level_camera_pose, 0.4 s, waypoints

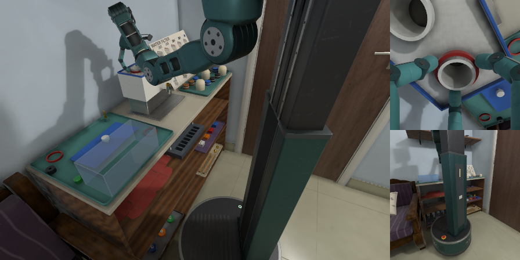R -286 342 941, 0 100 1, 1 1 -100, 54, tips 0 -34 152, 33 19 153, -30 17 152. Base. Camera 1362, -1 61 79, 100 2 0
R429586485500600501501501400054t500500500i500500500m500500500 B500500500

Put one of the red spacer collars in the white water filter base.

Rt500499500i500501500
